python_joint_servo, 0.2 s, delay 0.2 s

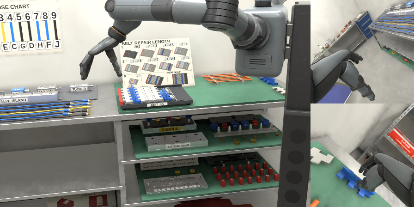R joints 58 127 -124 86 -93 51 -61, 64 -734 76, 1 -1 -100, -81 -59 0, 22, tips 17 27 123, 25 66 125, 6 66 125, -14 67 121. L joints 63 107 -59 105 -97 61 -135, 542 404 303, 0 0 -100, -92 -39 0, 96, tips 17 13 122, 29 -106 123, 6 -107 125, -18 -107 121. Torso joints 715. Base. Camera -86 1515 598, 35 -89 -31, -93 -35 -3
right.servo_j([1.016, 2.223, -2.169, 1.496, -1.619, 0.884, -1.058])
right.gripper.move(0.022)
right.move_thumb(0.017, 0.027, 0.123)
right.move_index(0.025, 0.066, 0.125)
right.move_middle(0.006, 0.066, 0.125)
right.move_ring(-0.014, 0.067, 0.121)
left.servo_j([1.108, 1.874, -1.035, 1.833, -1.700, 1.068, -2.358])
left.gripper.move(0.096)
left.move_thumb(0.017, 0.013, 0.122)
left.move_index(0.029, -0.106, 0.123)
left.move_middle(0.006, -0.107, 0.125)
left.move_ring(-0.018, -0.107, 0.121)
torso.move(0.715)
base.move(0.000, 0.000, 0.000)

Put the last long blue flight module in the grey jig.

right.servo_j([1.001, 2.172, -2.210, 1.490, -1.612, 0.833, -1.012])
